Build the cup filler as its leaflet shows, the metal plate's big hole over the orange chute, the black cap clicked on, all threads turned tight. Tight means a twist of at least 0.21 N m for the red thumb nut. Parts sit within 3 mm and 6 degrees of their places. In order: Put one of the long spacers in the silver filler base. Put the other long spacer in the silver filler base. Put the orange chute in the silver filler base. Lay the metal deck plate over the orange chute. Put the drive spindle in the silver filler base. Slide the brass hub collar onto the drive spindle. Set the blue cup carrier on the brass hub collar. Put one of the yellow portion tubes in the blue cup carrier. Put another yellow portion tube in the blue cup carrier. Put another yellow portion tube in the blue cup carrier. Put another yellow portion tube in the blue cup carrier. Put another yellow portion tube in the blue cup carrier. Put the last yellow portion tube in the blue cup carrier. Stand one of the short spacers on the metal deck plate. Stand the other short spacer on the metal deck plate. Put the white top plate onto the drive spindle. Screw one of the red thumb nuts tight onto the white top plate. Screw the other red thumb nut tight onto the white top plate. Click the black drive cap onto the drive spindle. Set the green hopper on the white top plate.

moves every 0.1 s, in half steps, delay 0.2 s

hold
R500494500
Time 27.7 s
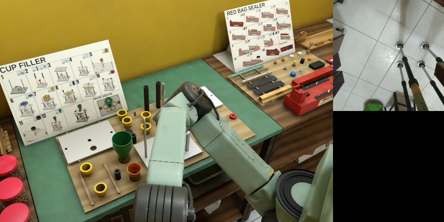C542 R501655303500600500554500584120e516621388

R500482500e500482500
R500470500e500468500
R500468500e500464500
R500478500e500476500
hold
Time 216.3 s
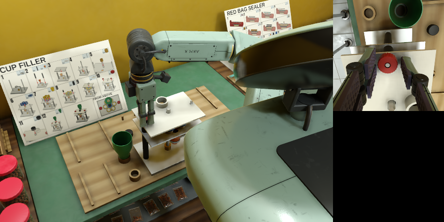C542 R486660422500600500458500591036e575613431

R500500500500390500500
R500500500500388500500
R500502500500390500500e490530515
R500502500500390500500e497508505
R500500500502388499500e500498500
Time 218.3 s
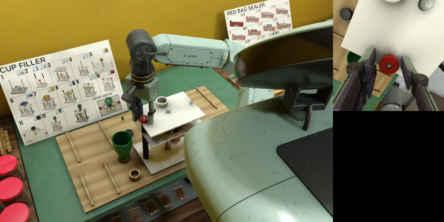C542 R486661421500600500590500456036e571626438

hold
R500500500500500500479
R500500500500500500500
hold
hold
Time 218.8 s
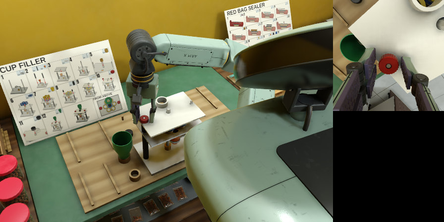C542 R486661421500600500599500485036e572625437

hold
hold
hold
hold
R498500501500508500500
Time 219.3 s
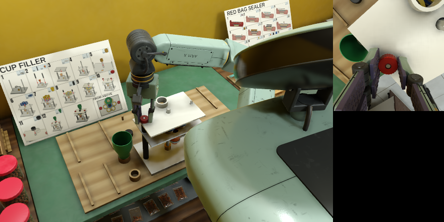C542 R486661421500600500599500485025e572625437

R498500501500546500500
R498500501500586500500
R498500501500606500500e512462478
R498500501500612500500e505480488
R498500501500614500500e501494498
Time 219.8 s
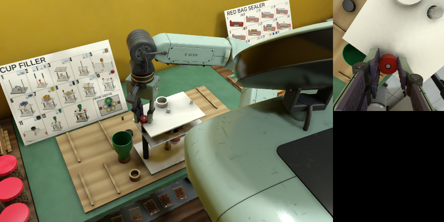C542 R486661421500600500589500455025e573620435

R498500501500612500500e500498500
R499500502500614500500e499496498
R499500502500612500500e500500500
R499500502500614500500e497506503
R499500502500614500500e499498498
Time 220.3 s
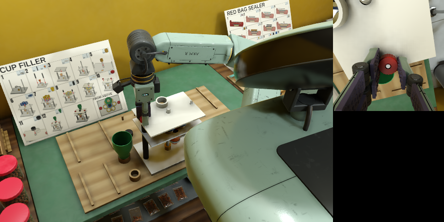C542 R486661421500600500511500401025e574617433

R499500502500614500500e501494498
R499500502500616500500e499502502
R499500504500616500500e497506505
R499498504500616500500e501494496
R501500504502618499500e501494496
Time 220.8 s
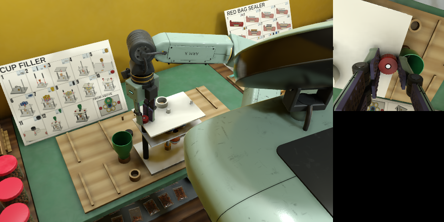C542 R486661421500600500429500430025e574617434

R501500502502616499500e500500500
R500500500500616500500e498500501
R499500498500614500500e500498500
R499500498500616500500
R501500502500608500500e509468479
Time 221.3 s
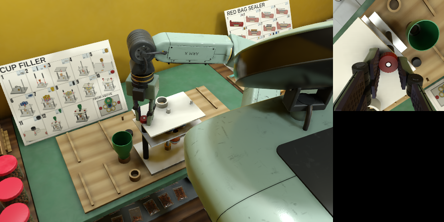C542 R486661422500600500403500524025e574618434

R500500500500570500500
R498500501500528500500e500500500
hold
hold
R498500501500502500510
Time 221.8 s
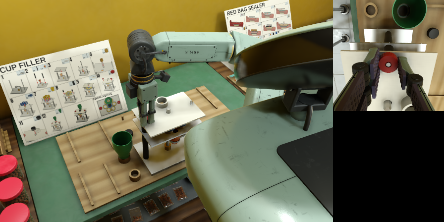C542 R487661421501600500450500586025e575613431

hold
hold
hold
R500496500
R500476500
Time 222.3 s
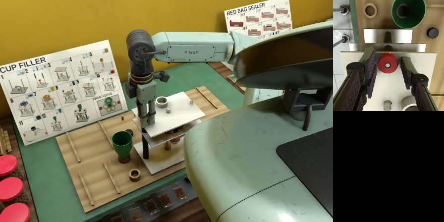C542 R486661422501600500451500587035e575613431

R501452504501496502500
R511434516500480500500
R521430531500460500509
R530444548500436500500e505534517
R536466554500420500500
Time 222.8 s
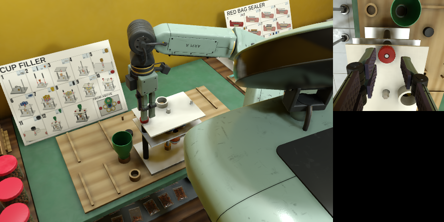C542 R487652423500600500446500584035e575611430

R536484554499412498500e513536515
R533492551499412498500e518518503
R533496551501410498500e522506496
R532500549502412499500e524498489
R530502548502412499500e524500489
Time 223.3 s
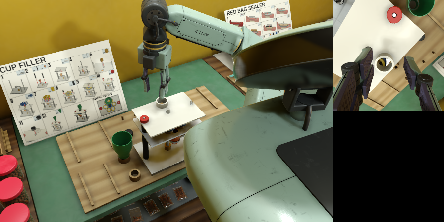C542 R495643436500600500405500531044e578619433

R529504544500412500500e522500490
R526506542500412500500e520498490
R526508541500412500500e520498490
R528510540502410499500e517506495
R528514540502410499500e517504493
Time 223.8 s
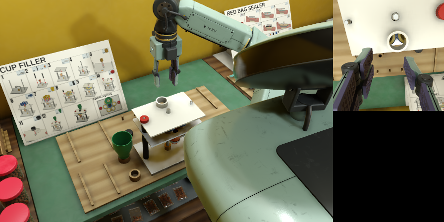C542 R503644448500600499412500453044e584620431

R525518539500412500500e514512498
R523522537500412500500e513508496
R522526533500412500500e515508496
R521528531502412499500e515508496
R518532528502410499500e514514498
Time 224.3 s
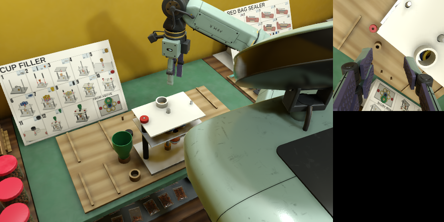C542 R509648458500600499472499404044e588622430

R515536525500412500500e514512498
R515542523500410500500e513522503
R514544521500410500500e515518500
R511546516500412500500e513520501
R508546512500414500500e513510496
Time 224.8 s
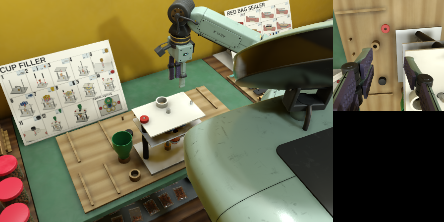C542 R514656465500600500542500409044e591625430

R507550509500414500500e512516499
R507550509500412500500e511526503
R504554505500412500500e511522501
R501558502500412500500e511524501
R500560500502414499500e510538506
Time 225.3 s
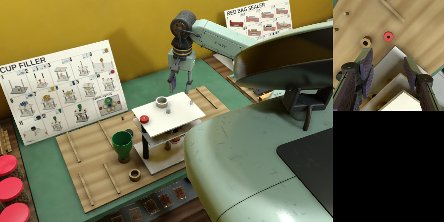C542 R516670469500600500597500474044e594630430

R500562500501414502500e507550510
R500570500500414500500
R500574500500418500500
R500570500500444500500
R500560500500474500500
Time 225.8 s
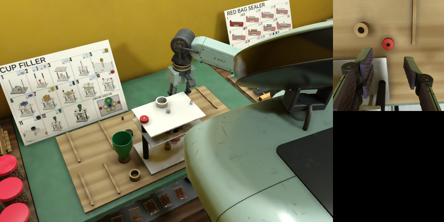C542 R516686469500600500587500549044e597640431

R500536500500494500500
hold
hold
hold
R502512499
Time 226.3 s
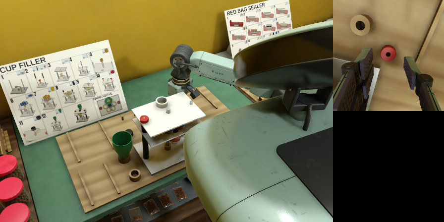C542 R516698469500600500571500570044e598648432

R501524498
R501532498
R500530500
R500532500
R500532500
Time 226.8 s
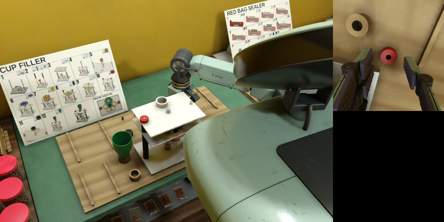C542 R517703469500600500571500570044e598650432

R500522500
hold
R500502500
R500500500500500500460
R500500500500500500460
R500500500500500500460
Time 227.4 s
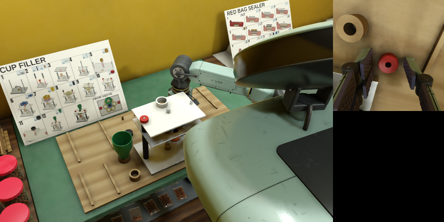C542 R517708469500600500571500570044e599653432

R500500500500500500460
hold
hold
hold
hold
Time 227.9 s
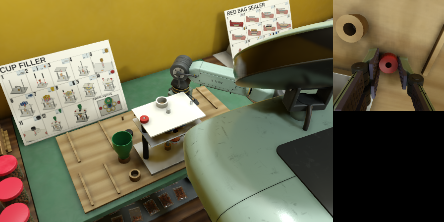C542 R517709469500600500571500570026e599653432

hold
hold
R500476500
R500448500
R500418500500498500500
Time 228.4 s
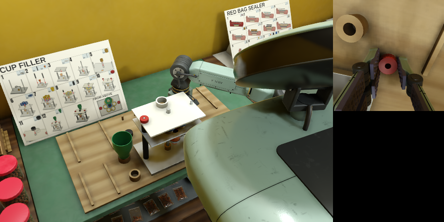C542 R517709469500600500571500570025e599653432

R500400500500496500500
R500390500500494500500
R500384500500492500500
R500384500500492500500
R499388498500492500500
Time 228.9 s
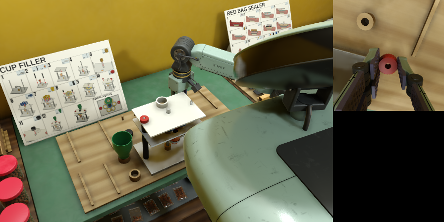C542 R517688469500600500570500572025e597643431

R500386494500492500500
R505394482499494498500
R514420454499494498500
R521454428500494500500
R529488411500494500500
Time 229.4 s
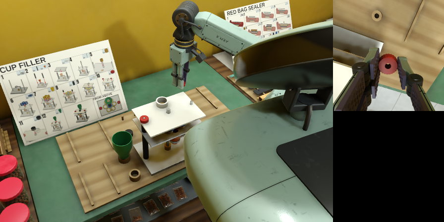C542 R517658467500600500564500576025e593628430

R529510409
R522520423498498499500
R514520446
R509514473
R504506491
